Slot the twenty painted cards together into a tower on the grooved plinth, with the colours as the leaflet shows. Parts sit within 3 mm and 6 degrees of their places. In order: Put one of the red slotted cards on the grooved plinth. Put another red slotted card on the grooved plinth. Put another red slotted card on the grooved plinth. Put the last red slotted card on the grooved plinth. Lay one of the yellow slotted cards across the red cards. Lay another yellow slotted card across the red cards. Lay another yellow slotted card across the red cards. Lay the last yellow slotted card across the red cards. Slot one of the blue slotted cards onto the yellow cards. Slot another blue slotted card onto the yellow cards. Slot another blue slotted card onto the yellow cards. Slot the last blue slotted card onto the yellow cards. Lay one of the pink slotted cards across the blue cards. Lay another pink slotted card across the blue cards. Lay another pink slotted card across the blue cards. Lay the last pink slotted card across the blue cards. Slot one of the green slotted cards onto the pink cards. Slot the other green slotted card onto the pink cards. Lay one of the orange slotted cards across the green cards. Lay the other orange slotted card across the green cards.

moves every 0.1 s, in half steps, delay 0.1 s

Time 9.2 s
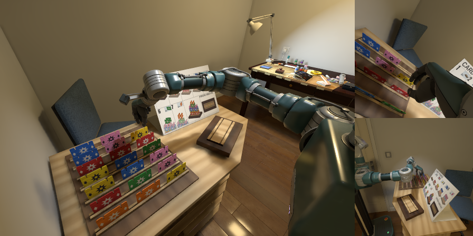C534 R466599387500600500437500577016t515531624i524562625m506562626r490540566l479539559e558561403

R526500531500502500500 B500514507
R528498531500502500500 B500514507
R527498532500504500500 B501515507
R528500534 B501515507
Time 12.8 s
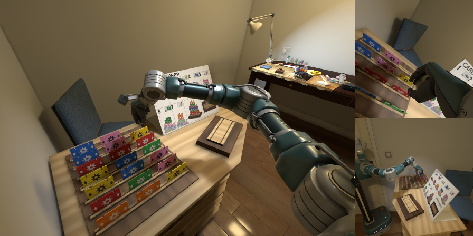C534 R466599386500600500437500578016t515531624i524562625m506562626r490540566l479539559e564565367

R513498513 B500507503
R513496510 B500506503
R511500510500502500500 B500505503
R510500508 B500505502
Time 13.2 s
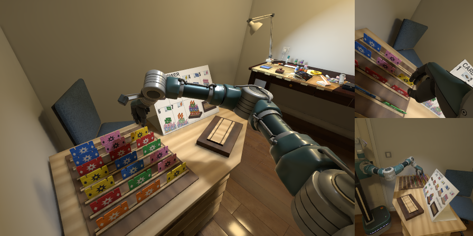C534 R466599386500600500437500577016t515531624i524562625m506562626r490540566l479539559e565564364

R508498505 B500504502
R505498504 B500503501
R504498502
hold
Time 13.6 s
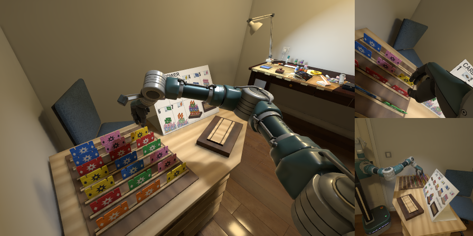C534 R466599386500600500436500577016t515531624i524562625m506562626r490540566l479539559e564564362

hold
hold
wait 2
R501500497e502494499
Re503488501
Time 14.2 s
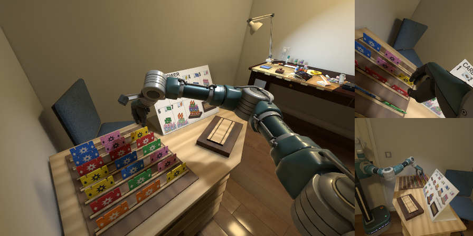C534 R466599386500600500437500577016t515531624i524562625m506562626r490540566l479539559e565563362

Re504482500
Re504478500
Re504476500
Re504476500
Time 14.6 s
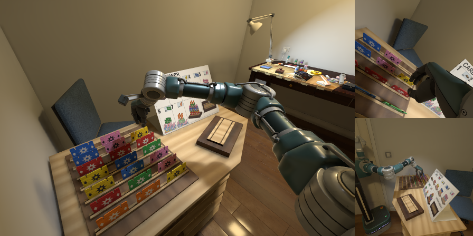C534 R466599386500600500436500577016t515531624i524562625m506562626r490540566l479539559e565560362

R502500496e502476499
Re504472500
R502498496e504468500
Re502474499
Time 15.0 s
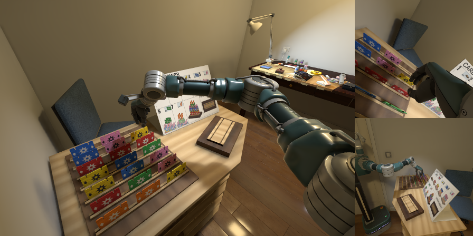C534 R466599386500600500437500577016t515531624i524562625m506562626r490540566l479539559e566554362

hold
R501498497
hold
hold
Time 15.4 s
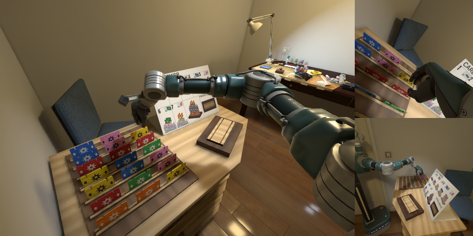C534 R466600386500600500437500577016t515531624i524562625m506562626r490540566l479539559e566551362

hold
hold
hold
E493500
E471500
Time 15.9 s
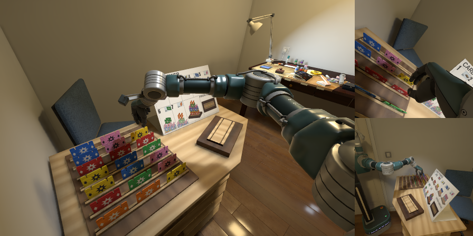C534 R466599386500600500437500577016t515531624i524562625m506562626r490540566l479539559e566551362

E439500
E407500
E386500
E383500
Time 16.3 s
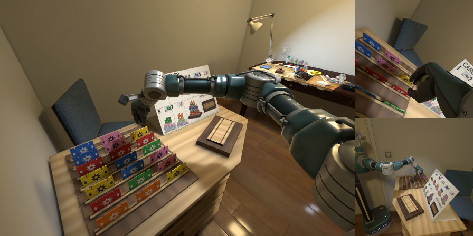C534 R466599386500600500437500577016t515531624i524562625m506562626r490540566l479539559e566551362

E400500
E432500
hold
hold
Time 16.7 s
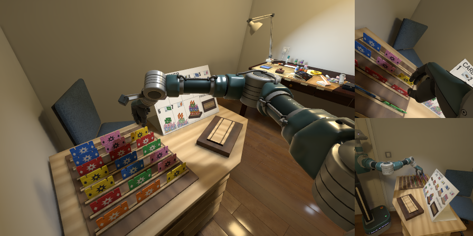C534 R466599386500600500437500577016t515531624i524562625m506562626r490540566l479539559e566551362

hold
hold
hold
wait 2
R503508499
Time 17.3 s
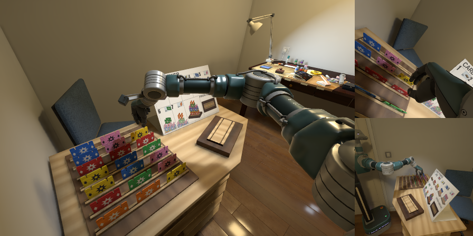C534 R466599386500600500437500577016t515531624i524562625m506562626r490540566l479539559e566551362

R503520503
R504536506
R504548506500502500500
R503546505
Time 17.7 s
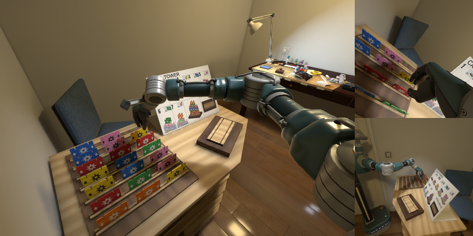C534 R467607387500600500437500578016t515531624i524562625m506562626r490540566l479539559e566553362

R503538503
R503524499
R503510497
hold
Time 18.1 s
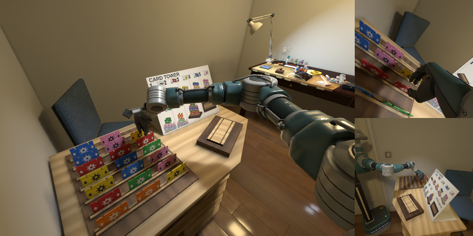C534 R467613388500600500437500578016t515531624i524562625m506562626r490540566l479539559e566554362

R501498498
hold
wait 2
R503508499499500502500
R506520502t500501500i500499500m500498500
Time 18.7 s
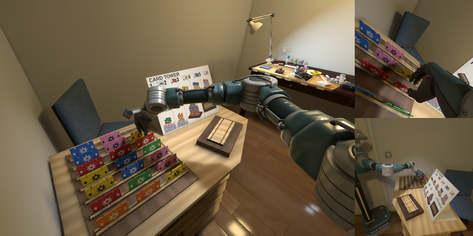C534 R467613388500600500437500578016t515531624i524562625m506562626r490540566l479539559e566554362

R506528502t500505500i500495500m500495500
R503530499m500495500
R501526496t500505500i500494500m500494500
R501518496t500504500i500494500m500494500
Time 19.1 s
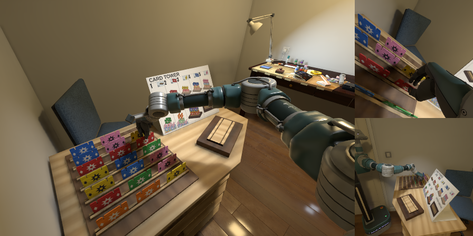C534 R468620389500600500437500578007t515536624i524557626m506557626r490540566l479539559e566556362

R501510498t500504500i500494500m500494500
Rt500504500i500495500m500495500
R501502496t500501499i500498499m500499499
Rt500505498i499497498m500497498
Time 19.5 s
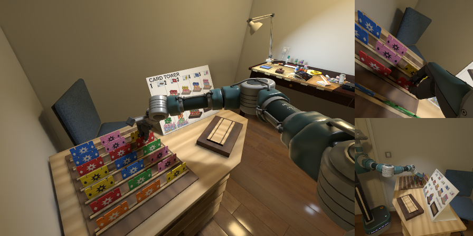C534 R467621389500600500437500578000t515538625i524552626m506552626r490540566l479539559e565556362

Rt501510496i498495497m500495497r500500497l500500498
Rt501513496i498494498m500494497l501500497
Rr500500497
Rt501512496i499494498r500500497l501501497
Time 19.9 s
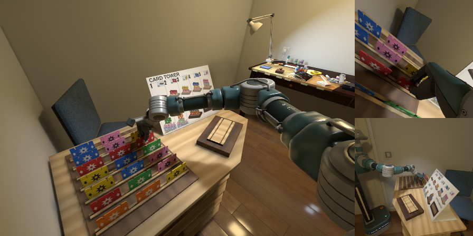C534 R467622389500600500437500578000t515539624i523552625m507552625r490540563l479539557e565557362

hold
R501490498r500500497l500500498
R501474498r500500497l500500498
R503456499
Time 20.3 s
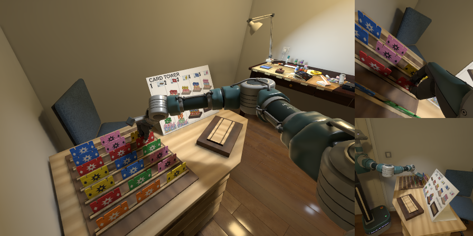C534 R467620389500600500437500578000t515539624i524551625m507552625r490540560l479539554e566556362

R503442497
R513440500r500501498l500501498
R526448504
R545458511502496501500
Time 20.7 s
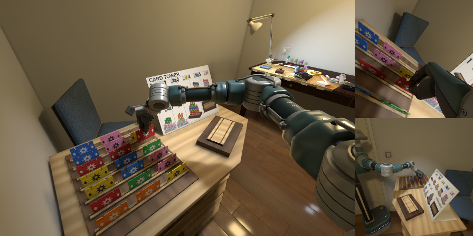C534 R469609389499600500437500578000t515539624i524551625m507552625r490541558l479540552e568554362

R565468515503494499500r500501499l500501499
R580478518503492499500
R592486522503490499500
R600496523503490499500r499501499l500501500
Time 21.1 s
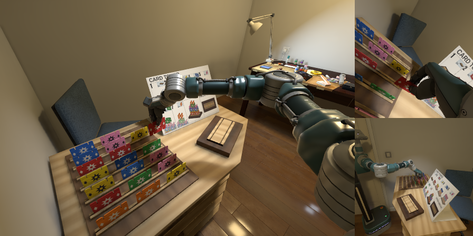C534 R484603393500600502433499575000t515539624i524551625m507552625r490542557l478541551e581550361

R602500523503490499500
R600502523503490499500
R600502523503492499500
R599500524502492501500
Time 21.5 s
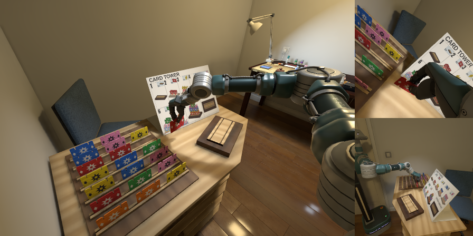C534 R506603399501600504428497569000t515539624i524551625m507552625r490542556l478542551e600545354

R601500525502490501500e566482459
R601502525503490499500e560488459
R600502523503490499500e554488459
R600502523503492499500e550488458
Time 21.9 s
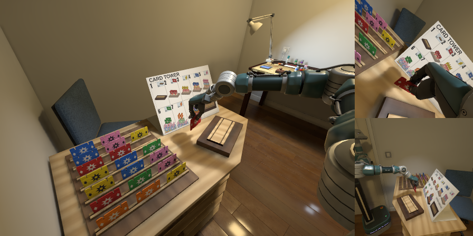C534 R531604406500600507423496563000t515539624i524551625m507552625r490542556l478542551e618540343

R599500524504492499500e542496461
R599502524504490499500e540506463
R599502524503490499500e534516467
R596506523503490499500
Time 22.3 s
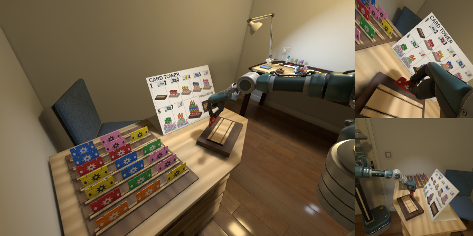C534 R551604411500600510419494559000t515539624i524551625m507552625r490542556l478542551e625539336

R587510523503492499500
R572514518503492499500
R554518514503494499500
R534518507503496499500
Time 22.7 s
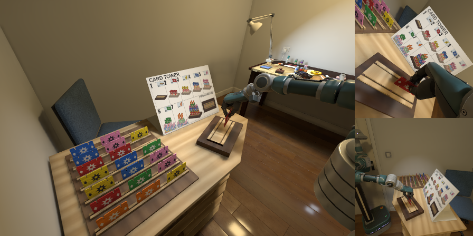C534 R570608416500599511416494553000t515539624i524551625m507552625r490542556l478542551e631545330

R516518503
R504512499
R498504499
hold
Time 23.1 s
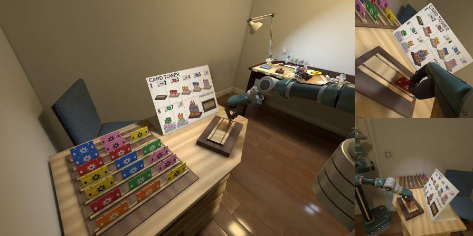C534 R572610417500599512415494552000t515539624i524551625m507552625r490542556l478542551e631547329

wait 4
R494498498
hold
hold
hold
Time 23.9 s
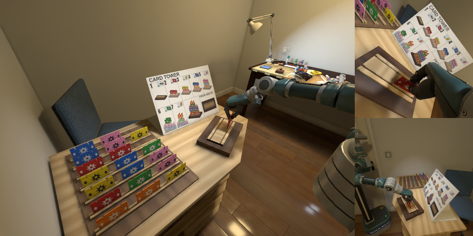C534 R572610417500599512415494552000t515539624i524551625m507552625r490542556l478542551e631547330

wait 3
R501500498t502512495r500501500
R504502499
R509504499500502500500
R507504498
R501504498
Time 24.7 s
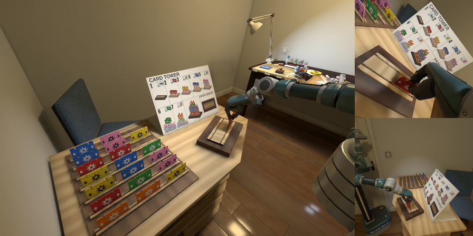C534 R573611417500599512415494553000t516539624i524551625m507552625r490543556l478542551e631547329

R498506499
R496508499
R497508497
R499510497
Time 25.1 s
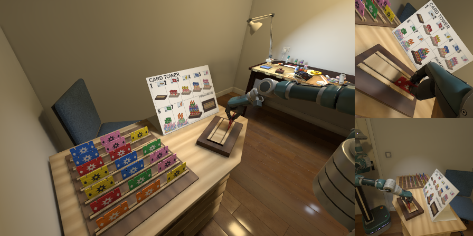C534 R573613417500599512416494553000t516539624i524551625m507552625r490543556l478542551e631548329

R499508497
R497504497
R496500494
R496500492
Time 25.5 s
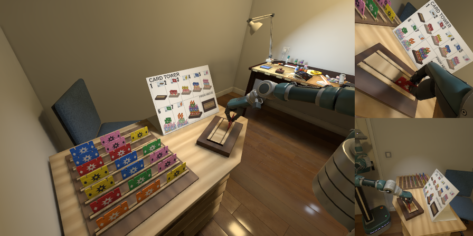C534 R573614417500599512416494553000t516539624i524551625m507552625r490543556l478542551e631548329

R499500496497500501500
R500502500492500504500
R501504504490500505500
R501506504490500505500
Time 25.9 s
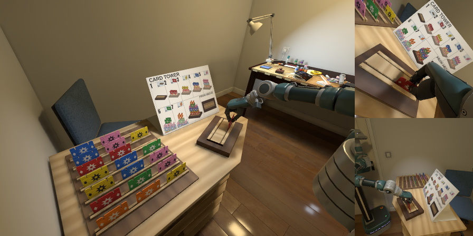C534 R573615417499600510416494553000t516539624i524551625m507551625r490543556l478542551e631549330

R501504503492500504500
R501502503494500504500
R499502502
R500502500
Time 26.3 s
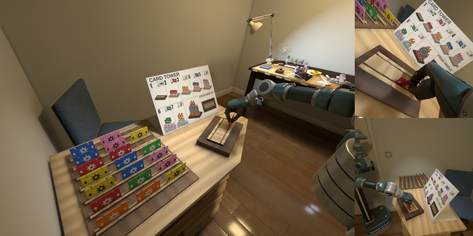C534 R573616418494600503416494553000t516539624i524551625m507551625r490543556l478542551e629551332

R501500498
R501500498
hold
hold
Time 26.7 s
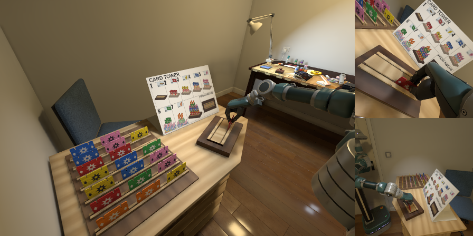C534 R574616418494600503416494553000t516539624i524551625m507552625r490543556l478542551e629552332

Rt501508498i499496498m499497498
Rt500502500i500499500m500499500
R499496497t500499500i500501500m500501500
Rt500499500i500501500m500501500
R498496499t500498500i500502500m500502500
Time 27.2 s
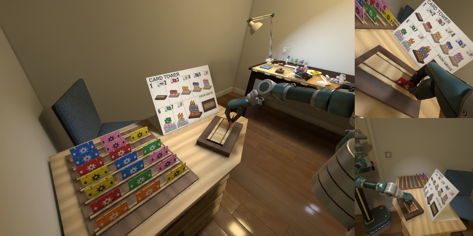C534 R574616418495600503416494554000t515537624i524552626m507553625r490543556l478542551e629551332

R498494499t500498500i500503500m500503500
R497490497t500493500i500509500m500509500r500499502l500499501
R499478497t500494500r500500504l501498505
R497468497t500496500r500499504l500499503
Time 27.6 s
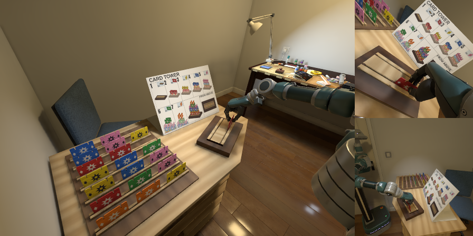C534 R574614418494600503416494554013t515532624i524560625m507560625r490542558l478541552e629551332

R487466494i500503500r500497504l501498505
R474470489498502499500r500498504l500500503
R456478481498504499500r500499505
R437484475500504500500l500500502
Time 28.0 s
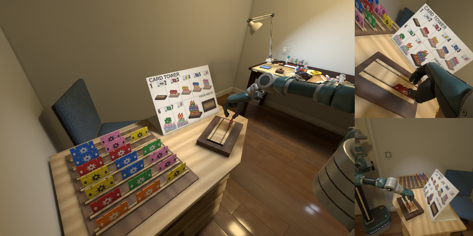C534 R570608417495600502416494554017t515531624i524563625m507562625r490540563l478540557e630548331

R420492469501506498500
R406496465501508498500r500500501
R399500460498508499500l501500501
R398504458498506499500
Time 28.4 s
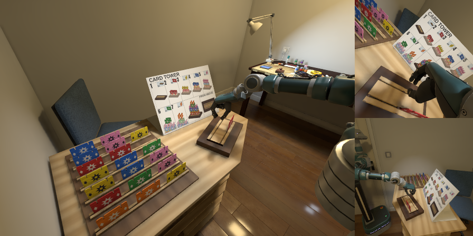C534 R552606410496600503419495558017t515531624i524563625m507562625r490540566l478540558e627542334

R399504460500506500500
R399502460500508500500l500499501
R398502458498508499500
R398504458498508499500
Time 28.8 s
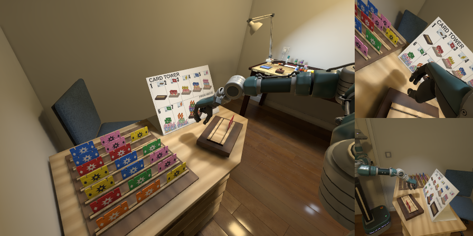C534 R527608401497600502422497563017t515531624i524563625m507562625r490540566l478539560e616538344

R397504460500508500500
R399504460501508498500
R399502460501508498500
R399502460500508500500
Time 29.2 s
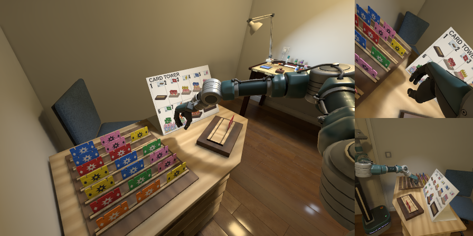C534 R505609392498600501426498568017t515531624i524563625m507562625r490540566l478539560e602543353

R399502460500508500500
R399502460500508500500
R399502460500506500500
R402502459501506498500
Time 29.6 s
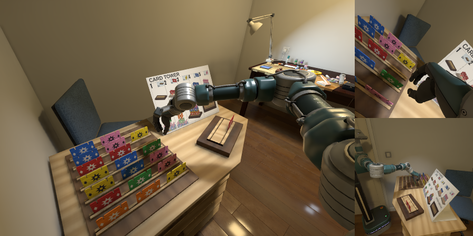C534 R485609385498600501430498571017t515531624i524563625m507562625r490540566l478539560e588548359

R402502459501508498500
R402502459500508500500
R403504462500506500500
R409504464500506500500
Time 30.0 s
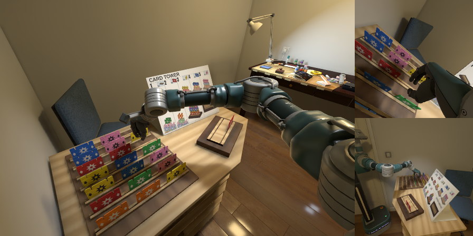C534 R463610377500600500434500575017t515531624i524563625m507562625r490540566l478539560e566555362

R422502468500506500500
R437504473502506501500
R458506480
R475508487
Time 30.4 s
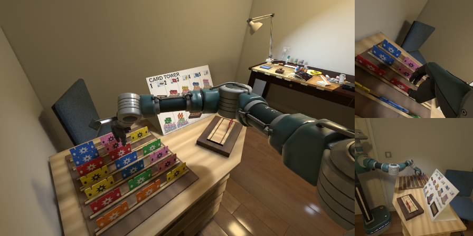C534 R446612370500600500437500578017t515531624i524563625m507562625r490540566l478539560e546560359

R489506494500500500500
hold
hold
hold
hold
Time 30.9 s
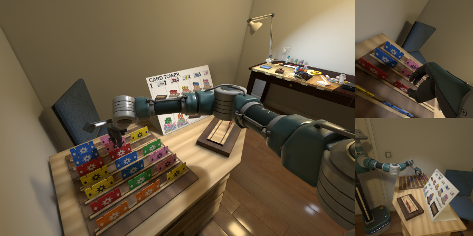C534 R445613370500600500437500578017t515531624i524563625m507562625r490540566l478539560e544561359

R503502497
R506514496
R506526494t500503500i500496500m500496500
R504530495t500504500i500495500m500495500
R501528496t500504500i500495500m500495500
